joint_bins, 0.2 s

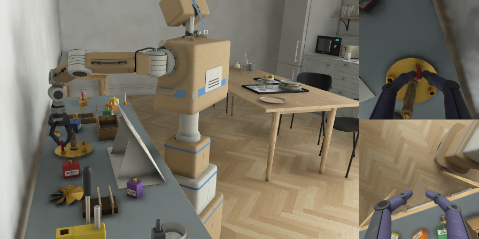R joints 109 50 -122 91 -72 11 18, 408 -410 154, 0 0 -100, -37 93 0, 26, tips 0 -22 146, 0 21 146. L joints 93 40 -122 67 -62 14 -37, 449 414 70, -1 -2 -100, 91 40 -1, 11, tips 0 14 146, 0 -13 147. Torso joints 530. Base. Camera -687 1380 653, 45 -84 -31, -88 -48 3

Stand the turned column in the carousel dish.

128 128 128 128 128 128 128 54 128 128 128 128 128 128 128 128 128 128 128 128 128 46 128 132 128 128 124 128 128 128 128 128
